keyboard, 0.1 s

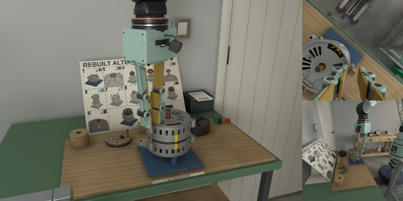R -6 288 620, -1 100 0, -67 -1 -74, 26. Camera 470, -1 36 93, 100 2 0

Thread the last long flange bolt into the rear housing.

> r4 q1
